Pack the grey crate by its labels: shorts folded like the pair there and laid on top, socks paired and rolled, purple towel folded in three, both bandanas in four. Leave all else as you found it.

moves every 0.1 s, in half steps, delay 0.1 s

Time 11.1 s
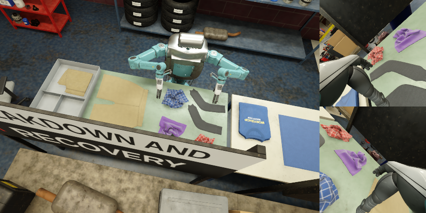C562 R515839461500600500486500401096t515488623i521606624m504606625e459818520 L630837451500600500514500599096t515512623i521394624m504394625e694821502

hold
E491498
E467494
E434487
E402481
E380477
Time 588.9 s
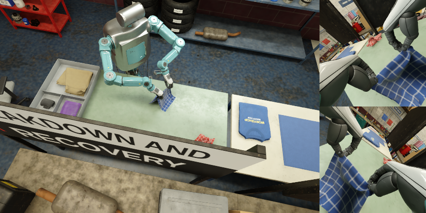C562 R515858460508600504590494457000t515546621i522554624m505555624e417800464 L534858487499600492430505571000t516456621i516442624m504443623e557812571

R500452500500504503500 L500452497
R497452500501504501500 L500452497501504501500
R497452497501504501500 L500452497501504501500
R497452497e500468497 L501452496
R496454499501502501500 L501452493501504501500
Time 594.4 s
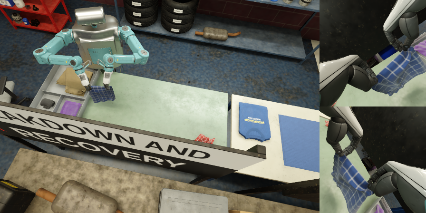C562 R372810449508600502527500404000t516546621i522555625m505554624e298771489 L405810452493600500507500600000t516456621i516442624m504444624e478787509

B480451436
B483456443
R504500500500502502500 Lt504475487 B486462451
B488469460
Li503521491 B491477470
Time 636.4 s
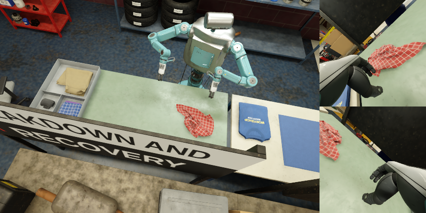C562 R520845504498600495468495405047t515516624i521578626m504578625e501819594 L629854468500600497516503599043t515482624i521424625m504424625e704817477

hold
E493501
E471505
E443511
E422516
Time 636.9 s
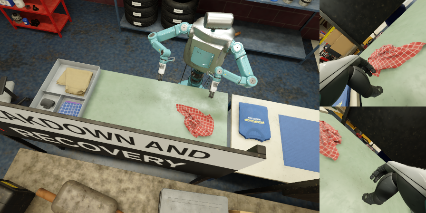C562 R520845504498600495468495405047t515516624i521578626m504578625e501819594 L629854469500600497516503599043t515482624i521424625m504424625e704817477

E421516
E441512
hold
hold
hold
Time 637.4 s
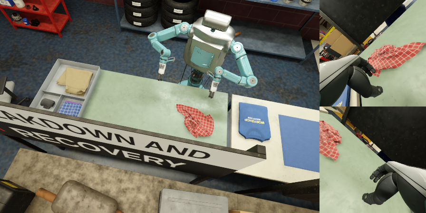C562 R520845504498600495468495405047t515516624i521578626m504578625e501819594 L629854469500600497516503599043t515482624i521424625m504424625e704817477

hold
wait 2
R510506487500496500500 L503502492500498500500
R520514474500494500500 L506506482500494500500i500501500m500501500
R532524458500490500500 L508512473500490500500
R539530449500486500500t500501500i500499500 L509516466500488500500t500499500
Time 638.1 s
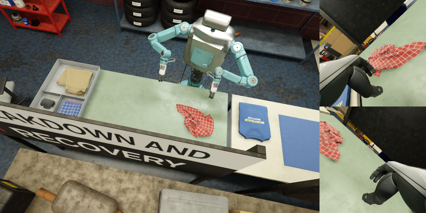C562 R522847501499600495470495405047t515516624i521578626m504578625e502820591 L630855467500600497514503599043t515482624i521424625m504424625e705817477

R544534445502484499500m500499500 L510518461500488500500
R546534444500484500500m500501500 L510520461500486500500
R546534446500484500500m500499500 L509524459498486501500i500501500m500501500
R545536448500486500500t500501500i500499500m500499500 L509526459498486501500i499500500
R545538448500486500500t500504500i500497500 L509526459500486500500t500496500i500503500m500502500
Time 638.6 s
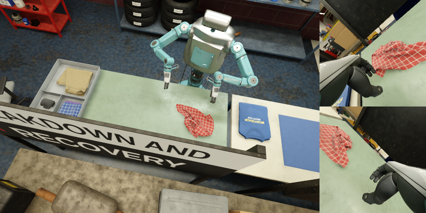C562 R533855487499600496483496401046t515517624i521577626m504578625e508827577 L632860457500600497503503600041t515481624i521425625m504425625e706818478

R544538449500484500500t500501500i500499500m500498500 L506526458500488500500t500499500i500502500
R544538451500484500500t500504500i500497500m500499500 L506528458500488500500t500495500i500503500m500502500
R547540452500484500500t500499500i500500499m500499500 L506530458498486501500t501500500i500501500m500501500
R547542452500484500500 L504532457498486501500t500501500i500499500
R545542453500484500500t500499500i500501500m500499500 L504534457500484500500t500502500i500499500
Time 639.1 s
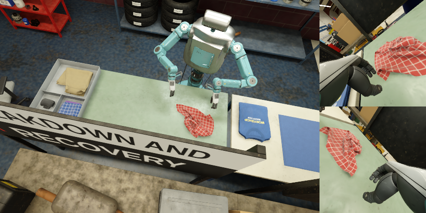C562 R545866474500600497497497400040t515520624i521574625m504576625e517832565 L634867446501600497490503599035t515478624i521428625m504427625e705820478

R543542453499484498500 L504536457500482500500
R544544455497484499500i500501500m500501500 L501538456498482501500
R545546457498484501500t500505500i500498500m500499500 L503542455498482501500
R544546460500484500500t500501500i500499500 L501544456500482500500e472510496
R536538467500486500500m500499500 L502538464500486500500
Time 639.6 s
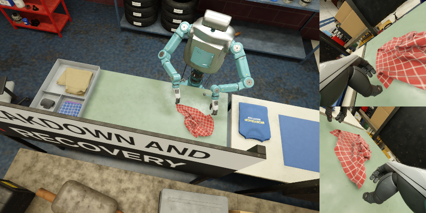C562 R557877462500600497512497401041t515519624i521575625m504575625e527834555 L635878435501600497475503597038t515480624i521427625m504427625e700824478

R527528476498490501500t500498500 L500526474498490501500t500499500
R514514487 L499514487
L500504496500498500500
hold
hold
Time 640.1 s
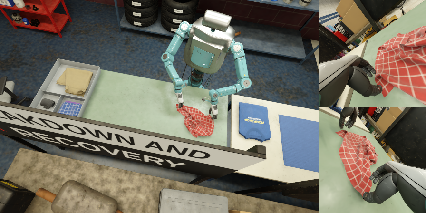C562 R563883457500600497520497402040t515519624i521574625m504574625e534834550 L635884429501600497467503594037t515479624i521427625m504427625e695825478

hold
hold
R500504500 L498502505
R500506500 L494506511
R500510500502500499500 L491512515
R501512502 L491516515
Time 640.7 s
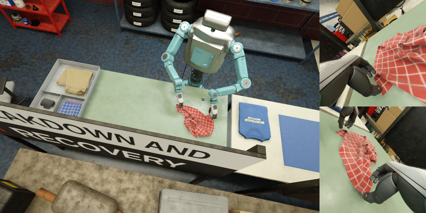C562 R563884457500600497519497402040t515519624i521574625m504574625e534835550 L634884430501600497467503594037t515479624i521427625m504427625e695826478

R501516502 L495520513
R500516500 L498520510
R500518500 L499522503
R500520500 L500522496
R500518500 L503518492
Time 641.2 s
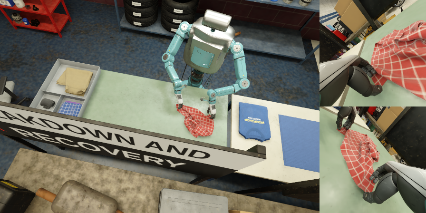C562 R563889457501600498519498402040t515519624i521574625m504574625e535836550 L633890432501600497467503594037t515479624i521427625m504427625e694828479

R500514500 L506512489
R499508498 L507506486
R499506498 L507502486
hold
L501500497
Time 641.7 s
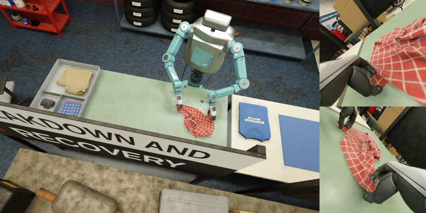C562 R563892457501600497519497402040t515519624i521574625m504574625e536836550 L635892429501600497467503594037t515479624i521427625m504427625e694829480

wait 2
R500504500 L502504499
R502510499 L503510497
R502514499 L503512497
R502512499 L501510497
hold
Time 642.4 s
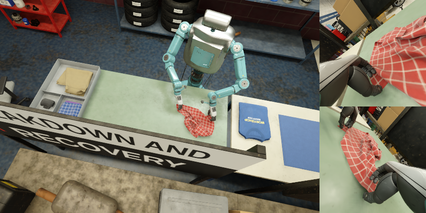C562 R563893457501600497519497402040t515519624i521574625m504574625e537837550 L635893429501600497467503594037t515479624i521427625m504427625e693829480

L502508499500500500500
hold
hold
R498508501t501503500i500499500 Lt501497500i500502500m500501500
R499508498497498499500t501511498i500493499m500497499 Lt501488498i500508499m500504499
R500506496t502520496i499488498m500494499 Lt502476494i500515497m500508498
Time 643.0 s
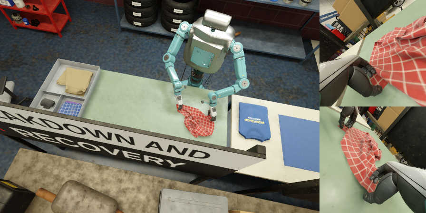C562 R563893456501600498519498402040t515519624i521574625m504574625e537837549 L635893429500600497467503594037t515479624i521427625m504427625e694829480

R500506496t503531491i499481495m500490498 Lt503467488i499521493m501512496
R500504496t503531489i499481494m500488497 L500504500t503473490i499518494m501512497
R500502496497502499500t502520492i500486495m500490497 Lt501488496i500509498
R502502495t501510497m500493499 L500502500497500499500t501492498i500508498
R502504495497500499500t500504500i500492499m500497501 L500504500t500496499i500507499m500501501
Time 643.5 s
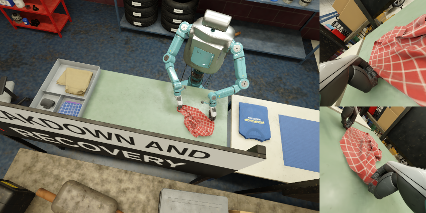C562 R563894455501600496520496402000t517547617i521558622m504561622e538837549 L635894429501600497467503594000t517455619i520442622m505442622e694830480

R502506495t500502500 L500506500t500499501i500505500m499500502
R500508496498500501500t499499501i499494499 Lt500502502i500503500
R500510496t499499502i500495499m500499501 L500508500500500500500t500503502i500502500
R498510496500500500500t499496502i500498500m500501501 Lt500503502i500501500m500500501
R498510496500500500500t500502500i500496499m500499500 L501508502499500498500
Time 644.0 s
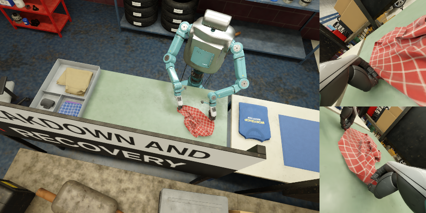C562 R564894454502600494520494402000t516544620i521556623m504558623e539837549 L635894428501600495467505594000t516458621i521443624m504443623e693830480

R498508496498500501500m500499501 Lt500502501
R498508496498500501500t502510497i499493498m500497500 L499508503499500498500t500496499i500504499m500502500
R499508498498500501500t502516493i499489495m500495498 Lt501491497i499508498m500504499
R499508498498500501500t503522489i499484493m500493497 L501508502498500501500t502483492i499514495m500507498
R499508498t504523488i499483492m500493497 Lt503478489i499517493m501508497
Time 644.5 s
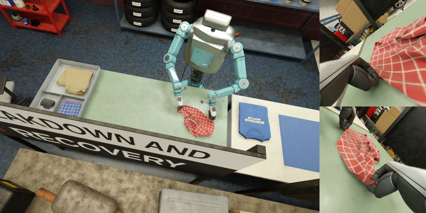C562 R564894453502600492520491402000t516544621i520555623m504555623e539837549 L635893428502600494467507594000t516457622i521444624m504444624e693830480

R499508498500500500500t504523488i499482492 Lt504475487i499519491m501508497
R497508499500500500500t504524488 Lt504474486i498520490
Ri500481492m501494498 Lm500507496
Rt503523488 L500506500t504474486i497520491
Rm501494498 L500506500m500508496
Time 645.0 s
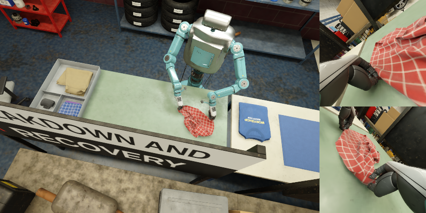C562 R564894452502599490520490403000t517547620i525552623m504552622e539837549 L635894428501600493467507594000t516455621i524446624m505448623e694830480

Rt503524487i495483492
Lt504474486i496519491
Ri496481491m500494497
L500508500501500497500
Rt504524487i498480490 Li498521490
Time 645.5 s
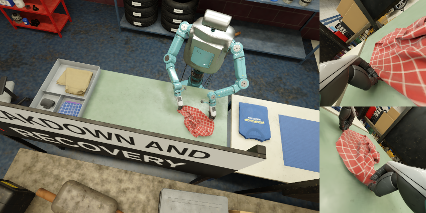C562 R564893452503599490520490403000t515547621i521553624m505551622e539837549 L635893429501600493467507594000t514455621i521446624m504448623e693830480

hold
R496508502 L503506501t505473486
R498496501503504501500t504525486 L503496503502504499500m500508496
R498482501503506501500m500493497 L503480503502510499500t505473485
R500458500503510501500i497479490 L501458502502514499500t505473485i498522489m501509496
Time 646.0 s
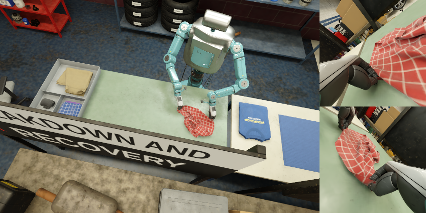C562 R564893452502600491518491402000t515547621i522553624m505551623e539837549 L635893429502600493469507595000t514455622i521446625m503448623e694830480

R500442500503512501500 L499442503502518499500
R500438500503514501500 L499438503502524499500
R500442500503514501500 L501440502502528499500
R500444500503514501500t504526486i497479489 L500444500503528501500
R501444502503512501500 L500446500503528501500
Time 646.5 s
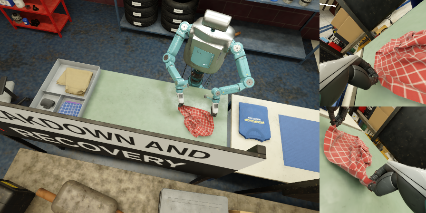C562 R564878452500600493507493401000t515547621i522553625m505550623e537835548 L635878430501600494489506599000t515455622i522447625m504448624e701823479

R502444504503512501500 L499444498503528501500
R501444502502514499500m500493496 L502444499502528499500e530460494
R502444504504514498500 L499444498500528500500
R502444504504512500500 L499444498503528501500
R500440504503512501500 L497440499503524501500
